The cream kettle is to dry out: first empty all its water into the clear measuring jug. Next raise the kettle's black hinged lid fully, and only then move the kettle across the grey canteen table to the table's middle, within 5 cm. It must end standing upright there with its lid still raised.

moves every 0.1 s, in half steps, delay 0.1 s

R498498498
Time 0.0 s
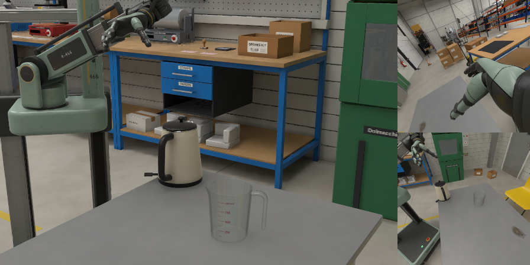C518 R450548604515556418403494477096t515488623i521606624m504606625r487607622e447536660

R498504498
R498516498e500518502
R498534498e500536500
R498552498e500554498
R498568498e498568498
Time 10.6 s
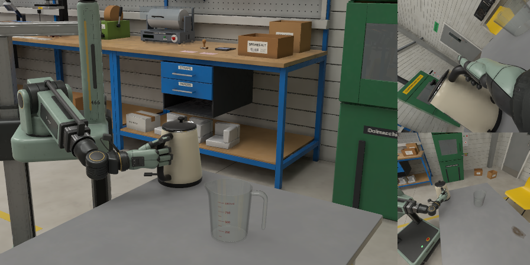C518 R472638638552497586586500448000t564596580i522560591m505557588r488558591e407635628

Ri500499499m500495493r500499499
Rt499500500m500500499
Rt498501500i500497497m500500498r500497497
Rt496502499i500497496m500499497r500497496
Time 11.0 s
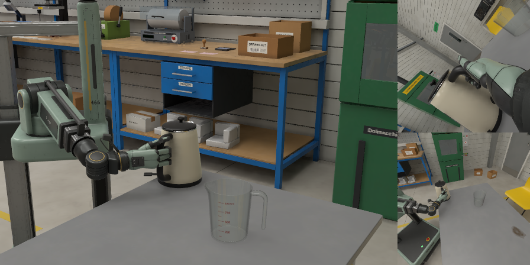C518 R472638638552497586586500448000t564596580i522561591m505553581r488559592e407635628

Rt495502499i500496495r500496496
R502496498502500500500t495502499i500496495m500499496r500496495
R504496497506500499500t496502499i500497495m500499496r500497495
R508494499512500498500i500497496m500499495r500497496
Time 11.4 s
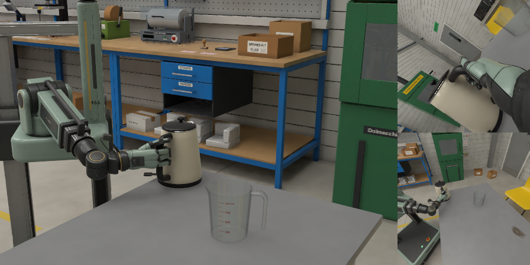C518 R472638638552497586586500448000t559598578i522556587m505551578r487554586e407635628

R510492498516500497500t499501500i500497496m500499495r501498496
R514492498518502497500t502499501i500498496r500498496
R514490498518502497500t505498502i500498496m500499496r500498496
R516490499518500497500t506497502i500498496m500500496r500498496
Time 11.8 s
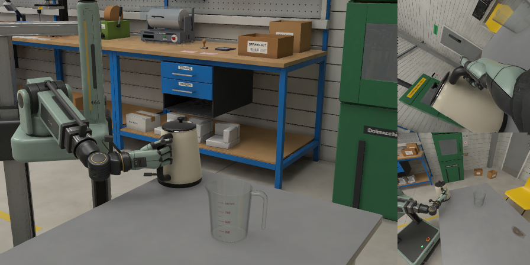C518 R473637638552490585585503448000t559598578i522552583m505548574r488552581e409636628

R514490500518500497500t504498501i500498496m500500496r500498496
R514488502516500497500i500498496m500500496r500498496
R510486500514500498500i500498496m500500496r500499496
R506478501t499500500i500498495m500500496r500499496
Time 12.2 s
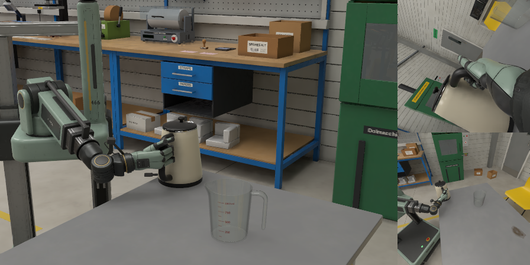C518 R476636638552482583585506448000t565596580i522549580m505546571r488550577e411638628

R502470500508500501500t498501500m500500496r500499496
R500458500t497501500i500499495m500500496r500499496
R498448500t496502499i500499495m500500496
R498440500502500500500i501499495m500500496r500499497
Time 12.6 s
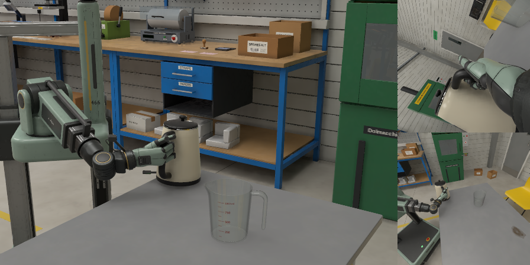C518 R477632638552479583585507448000t562597580i521546579m505544568r488550572e412636629

R498436500t497502499i501499494m500500496r500499497
R498444500t496501499m501500496r500500497
Ri500499494m501501496r500500497
R500478500t497501499m500501496r500500497
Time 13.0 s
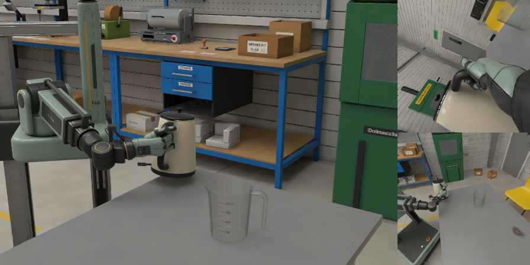C518 R477624638552480583585507448000t557599578i522543578m505543566r488548570e411629629

Rt498501500i500499494m500501496r500500497
Rm500501496r500500497
Ri500499494m500501496r500500497
Ri500500494m500501496r500500497
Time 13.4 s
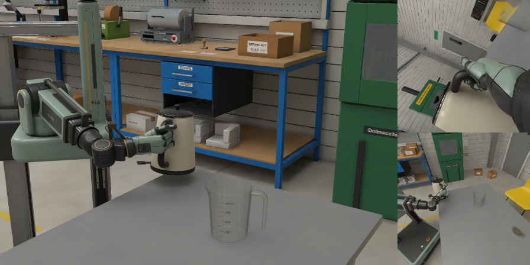C518 R477622638552480583585507448000t555600578i522542576m505542565r488547569e411628629

R494494489504502499500i500500494m500501496r500500497
R491492469504506499500i501500494m500501496r500500497
R485488442504512499500m500501496r500500496
R478484414504520497500i501500494m500501496
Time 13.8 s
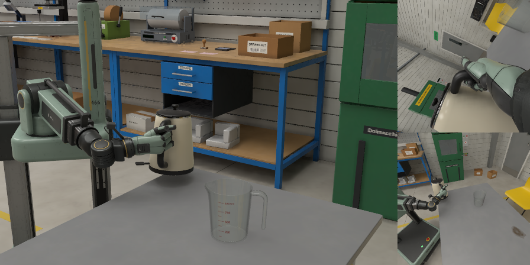C518 R476622636553480582585507447000t554600578i522540575m505541564r488546568e411628629

R475482395502526498500i500500494m500501496r500500496
R472480379502530498500i500500494m500501496
R471478371500532498500i500500494m501501496r500500496
R470476367500534498500i500500494m501501496
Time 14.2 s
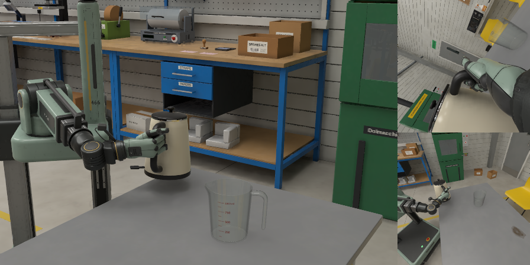C518 R473621620563480575577506437000t554600578i522539573m505540562r488545567e407627622

R472476367498534498500i500500494m500501495
R472476367496536499500i501500494r500500496
R474474364494536501500i501500494
R476472364494538501500i501501494m500501495
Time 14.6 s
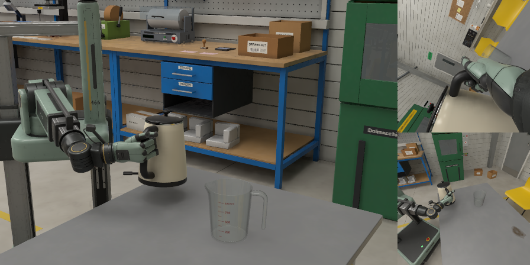C518 R470618600575483564565503424000t554600578i522537572m505539561r488543566e403625612

R480470365492538501500i500501493r500501496
R482468365488540504500r500501496
R487466366487540506500i500501494m501502495r500501496
R491464368485542508500i501501494r500501496
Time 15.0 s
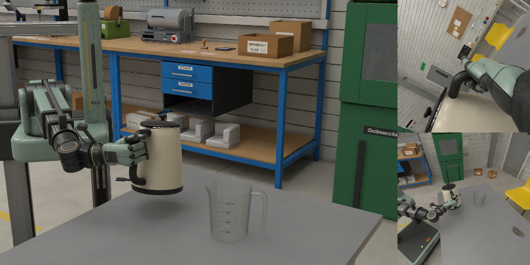C518 R468615579586488549549498413000t554600578i521536570m505538559r488542564e400622602

R496462373484542511500i501501494
R503462380482542513500i501501494m500502496r500501496
R510460387478540516500i500501494
R518460396479538518500i500501494r500501496
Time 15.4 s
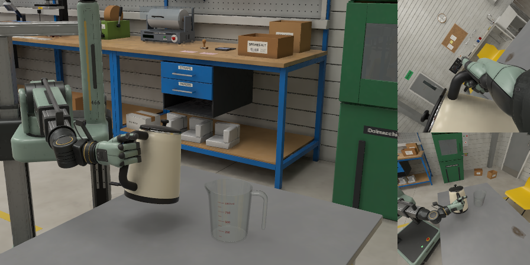C518 R468611559595497531531491405000t554600578i522535568m505537557r488541563e401617593

R525458405477536522500i500501494
R532458412478534524500r500501496
R540458421478532528500t503499500
R547458426478530530500t506498501r500502496
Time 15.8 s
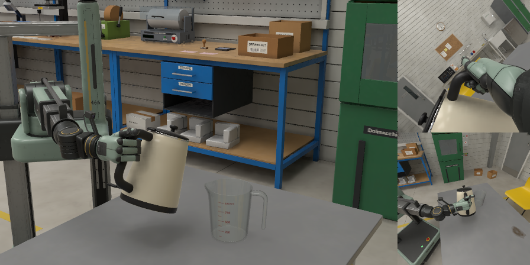C518 R472606544599511513515480403000t555600578i521534566m505537556r488540562e406610587

R556458434477528532500t508496501i501502495r500502496
R565460439477524534500t507496501
R570462446477522534500
R571466452479518534500r500502496
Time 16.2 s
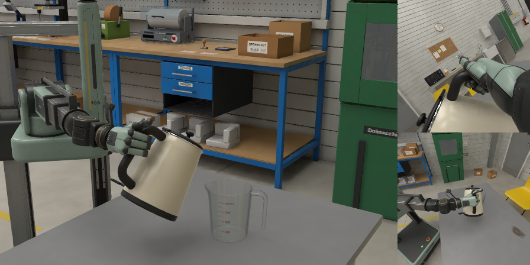C518 R480602533596528498506470405000t563596579i522534566m505537556r488540561e415602582

R565470461482514529500
R552474469486510525500
R537478480491506518500i500502496r500502496
hold
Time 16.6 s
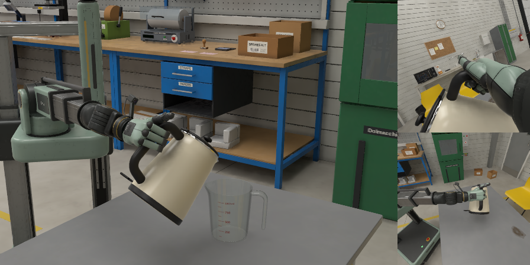C518 R490599527591540488504461408000t564595579i522534565m505537556r488539561e427595579

hold
Rr500502496
R496492501501500504500
R496494501
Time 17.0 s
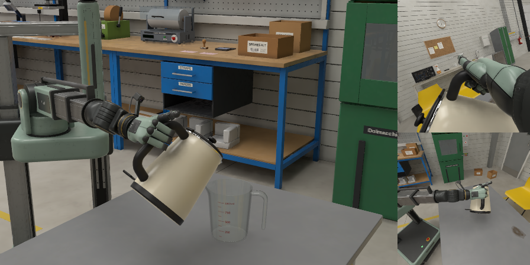C518 R492598526590542486505460408000t564595579i522534565m505537556r488539560e430593578

Rr500502496
R496494501501500504500
hold
Rr500502496
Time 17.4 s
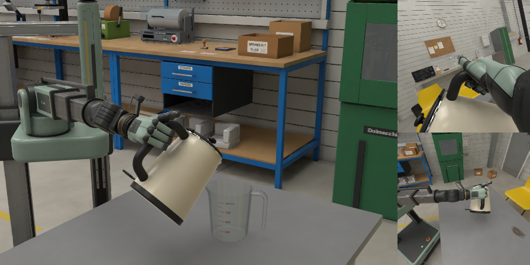C518 R492598526589543486505460409000t564595579i522534565m505537556r488539560e430593578

hold
R500492502497500509500
R509488507492502515500r500502496
R520482513484504527500
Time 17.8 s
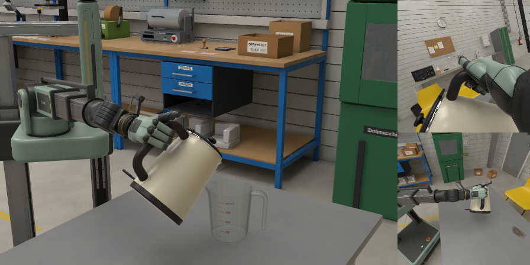C518 R492598526589544485505459409000t564595579i522534565m505537555r488539559e431593578

R531478519477504534500
R538474524474506541500
R543474526471506545500r500502496
R543472526473506545500
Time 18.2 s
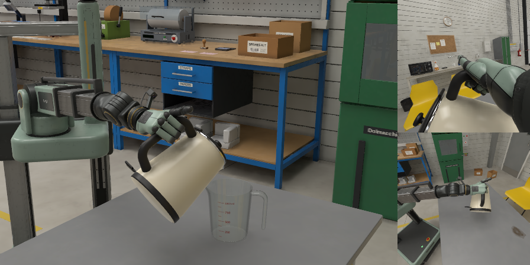C518 R497597528580555478510450414000t564595579i522534564m505537555r488538559e436589581

R538474524476504540500
R532478521481502535500r500502496
R525480518484500529500
R519482515488500524500
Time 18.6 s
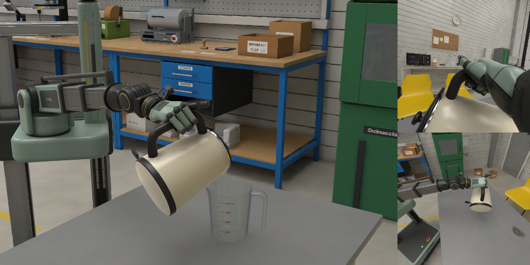C518 R503595531569566469518443420000t564595579i522534564m505537555r488538558e444584586

R516484514489500522500r500502496
R514486512491500522500
R514486512491500520500
R516486514493500519500r500502496
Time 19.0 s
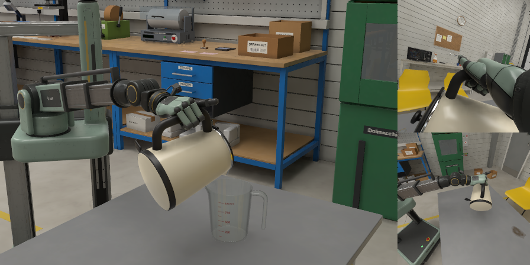C518 R506594533562570465524440424000t564595579i522535564m505537555r488537557e448581588

R514486514493500519500
R514486512491500520500
R514484512491500520500r500503496
R516484512491498520500
